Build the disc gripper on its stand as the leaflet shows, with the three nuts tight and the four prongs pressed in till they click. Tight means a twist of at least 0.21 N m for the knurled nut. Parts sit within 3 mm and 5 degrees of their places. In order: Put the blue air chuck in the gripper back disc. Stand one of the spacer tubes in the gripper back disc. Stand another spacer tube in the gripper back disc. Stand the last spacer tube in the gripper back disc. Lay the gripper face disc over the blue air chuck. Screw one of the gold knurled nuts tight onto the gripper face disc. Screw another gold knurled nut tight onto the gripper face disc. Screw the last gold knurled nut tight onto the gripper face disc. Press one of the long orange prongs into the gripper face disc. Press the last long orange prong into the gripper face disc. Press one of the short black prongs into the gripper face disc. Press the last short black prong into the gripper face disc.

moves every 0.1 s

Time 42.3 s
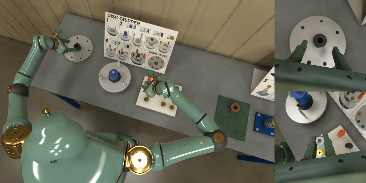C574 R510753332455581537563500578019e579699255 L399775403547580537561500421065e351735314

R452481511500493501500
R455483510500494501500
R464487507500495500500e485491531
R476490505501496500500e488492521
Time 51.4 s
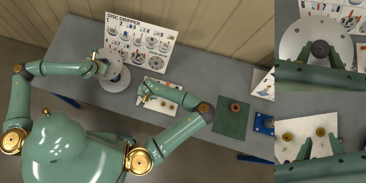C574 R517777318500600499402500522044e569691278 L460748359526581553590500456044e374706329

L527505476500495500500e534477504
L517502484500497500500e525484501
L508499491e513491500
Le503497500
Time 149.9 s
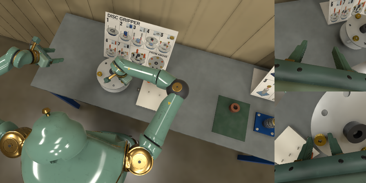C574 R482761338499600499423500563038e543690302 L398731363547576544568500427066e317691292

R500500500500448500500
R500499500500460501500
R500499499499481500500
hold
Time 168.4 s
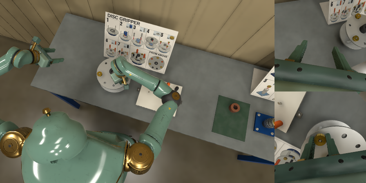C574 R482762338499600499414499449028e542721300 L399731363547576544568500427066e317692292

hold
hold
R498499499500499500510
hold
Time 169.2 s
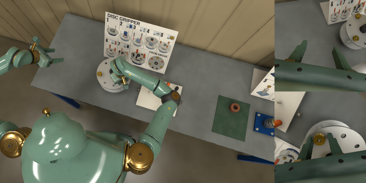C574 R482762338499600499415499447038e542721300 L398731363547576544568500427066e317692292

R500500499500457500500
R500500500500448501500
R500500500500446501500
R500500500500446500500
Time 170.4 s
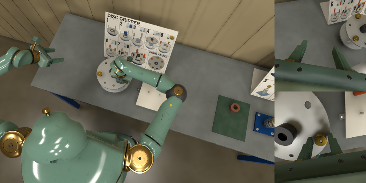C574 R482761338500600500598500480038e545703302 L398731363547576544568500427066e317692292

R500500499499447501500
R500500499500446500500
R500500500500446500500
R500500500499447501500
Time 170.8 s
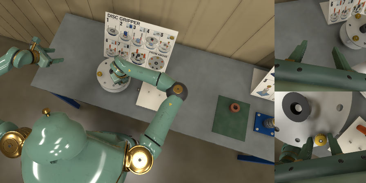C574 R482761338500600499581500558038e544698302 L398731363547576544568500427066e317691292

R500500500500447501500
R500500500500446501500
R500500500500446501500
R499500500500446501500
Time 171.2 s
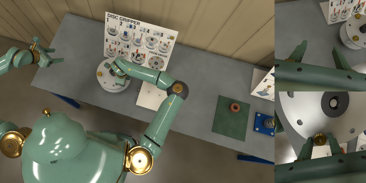C574 R482761338499600500513500599038e544693302 L399731363547576544568500427066e317691292

R499500500499447500500
R499500500499447500500
R500501500500446501500
R500501499500446501500
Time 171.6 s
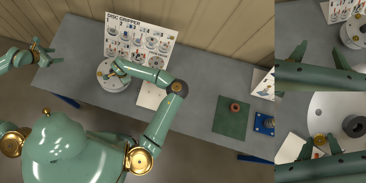C574 R482761338499600500436500577038e543689302 L398731363547576544568500427066e317691292

R499500498500446500500
R499500498499446500500
R500500499499450500500
R500500499500469500500
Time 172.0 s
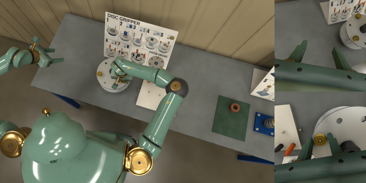C574 R482761338499600499400499507038e542686303 L398731363547576544568500427066e317692292

hold
R500500499500499500500
R500500500500500500482
hold
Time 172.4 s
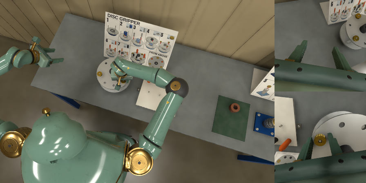C574 R482761338499600500400499498036e542686303 L398731363547576544568500427066e317691292

hold
hold
R500500499500504500500
R500500499500523500500e502506500
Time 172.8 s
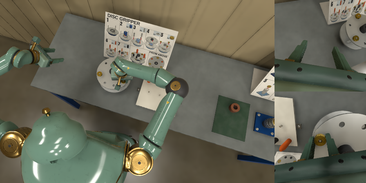C574 R482761338499600500400499500028e542686303 L398731363547576544568500427066e317691292

R500501499500542499500
R500501499500550499500
R500501499500553499500
R500501500500553499500
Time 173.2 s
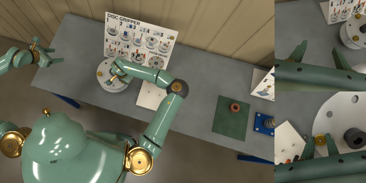C574 R482761338499600500424500565028e543689302 L398731363547576544568500427066e317691292

R500501500500553499500
R500501500500553499500
R500501500500553499500
R500501500500553499500
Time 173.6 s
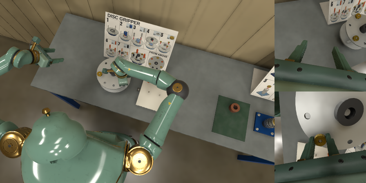C574 R482761338499600500494500600028e544693302 L398731363547576544568500427066e317691292

R500501500500553499500
R500501499500552499500
R500501499500551499500
R500501499500542499500
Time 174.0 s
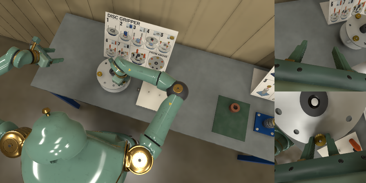C574 R482761338499600500567501574028e545696302 L398731364547576544568500427066e317691292

R500501499500533500500
R500501499500529500500
R499501499500526499500
R499501499500516499500
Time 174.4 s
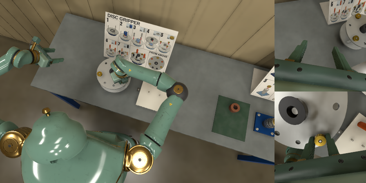C574 R482761338499600499593501538028e545699302 L399731363547576544568500427066e317691292

R499501499500506500500
hold
hold
R499501499500509500500
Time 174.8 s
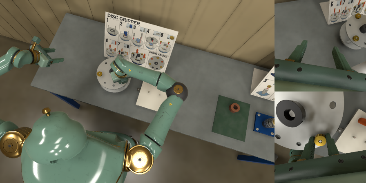C574 R482761338500600499594501533028e545699302 L399731363547576544568500427066e317691292

R499501499500518500500
R499501499500522500500
R499501499500521500516
R499501499500513500500
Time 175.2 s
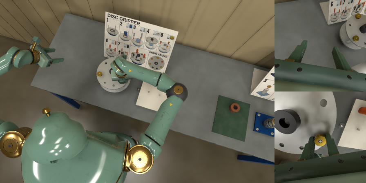C574 R482761338499600499600501507038e545701302 L399731363547576544568500427066e317691292

R499501499500505500500
hold
R499500500
R500495501502498500500
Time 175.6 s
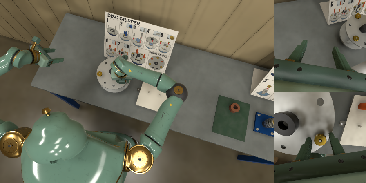C574 R482761338499600499600501502044e545701302 L399731363547576544568500427066e317691292

R501490501504495500500
R505487502507491501500
R511487503510488503500
R519494503510487504500
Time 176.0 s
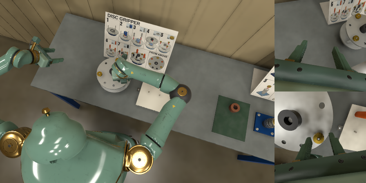C574 R484757339497599510599502515045e550698299 L398731363547576544568500427066e317691292

R525503504510487505497
R528508504510487506500
R529509504511487506500
R530510504511487505500
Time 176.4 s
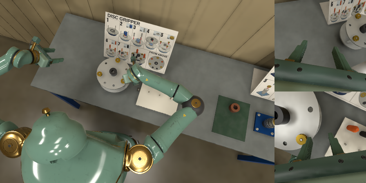C574 R496759341486596524594505535042e563702286 L398731363547576544568500427066e317691292

R529509504510487505500
R529509504510487506500
R529509504510487506497
R529509503510487506500
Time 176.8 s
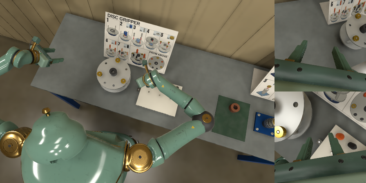C574 R509763343472590535584505554038e573707271 L398731363547576544568500427066e317691292

R528510503510487506500
R528509503510487506500
R527508503510488506500
R521506502508491504500
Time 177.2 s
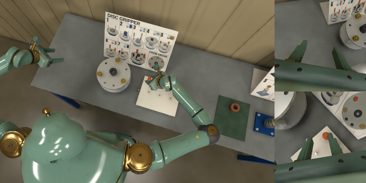C574 R522767344458581541572502570039e578709258 L398731363547576544568500427066e317691292

R514504501506494503500
R507501501503496501500
R502500500
R500500500500500500500
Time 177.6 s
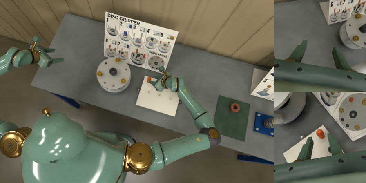C574 R526768345453578542567500574039e579710256 L398731363547576544568500427066e317691292

hold
R499501500
R496506502
R493512504
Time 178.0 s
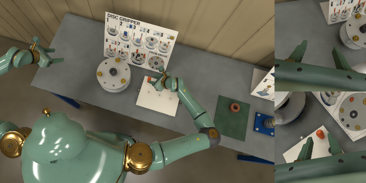C574 R525770345453578543567500574039e578710257 L398731363547576544568500427066e317691292

R490520508
R488526510
R490523507
R495517503
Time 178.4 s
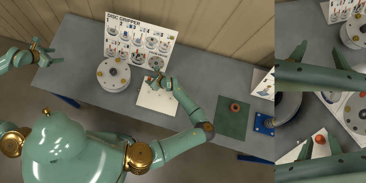C574 R521780349453578542567500574039e575715263 L398731364547576544568500427066e317691292

R498509501
hold
hold
R501499500500500500473
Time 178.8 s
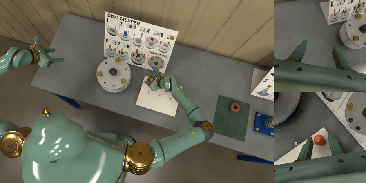C574 R520782349453578542567500574039e575716263 L398731363547576544568500427066e317691292

hold
hold
hold
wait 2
R499490500
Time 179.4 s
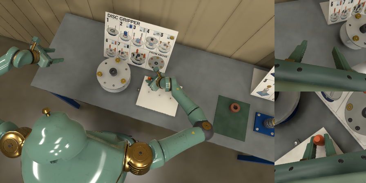C574 R521782349453578542567500574021e575716263 L398731363547576544568500427066e317691292

R497478500
R488467502500499500500
R479459505500497500500
R473456507500497500500
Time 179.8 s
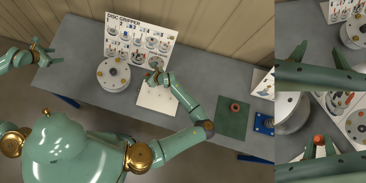C574 R514766351452578541565500576021e575712265 L398731363547576544568500427066e317691292

R470457507500497500500
R467460508499496500500
R463465509499496500500
R458472510500496500500e483488530
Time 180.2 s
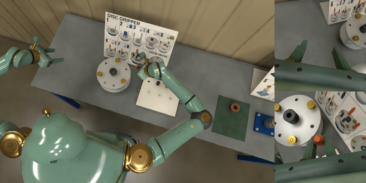C574 R498750355450578538561501579021e571707275 L399731363547576544568500427066e317691292

R453479511501496500500
R451488512500497500500
R450494512500497500500
R450498512500497500500
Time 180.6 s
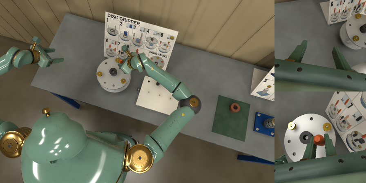C574 R477745360448578535557501582021e560705290 L398731363547576544568500427066e317691292

R452500512501497500500
R466506508501497500500
R483512503
R494509501
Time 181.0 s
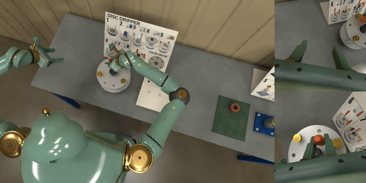C574 R464749363448578533554501584021e549706299 L398731363547576544568500427066e317691292

R499503500
R500500499500499500500
hold
hold
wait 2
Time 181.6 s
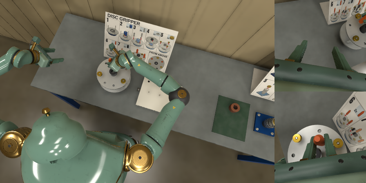C574 R464749363447578533553501585021e548707299 L398731363547576544568500427066e317691292

R496500502
R490501505
R484503508501500500500
R481504509
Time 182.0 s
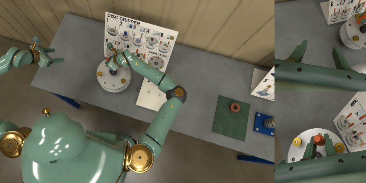C574 R460750366447578533553500585021e545707302 L398731363547576544568500427066e317691292

R484504507
R489505505
R495505502
R499504500
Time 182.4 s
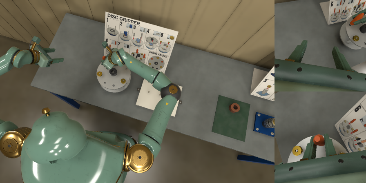C574 R455752368447578533553500585021e540709304 L398731363547576544568500427066e317691292

R500505499
R500506499
R499506500
R499506500
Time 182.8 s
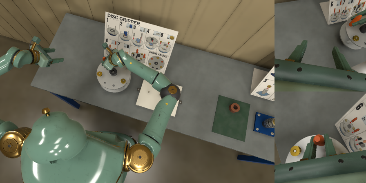C574 R454755368447578533553500585021e539710304 L398731363547576544568500427066e317691292

R499507500
R499509501
hold
R498509501
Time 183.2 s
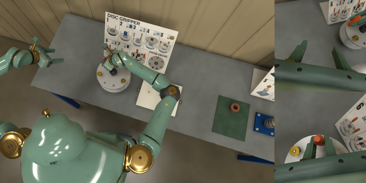C574 R454755368447578534553500585021e539711304 L399731363547576544568500427066e317691292

hold
hold
R499505501
R500503500
R501500500
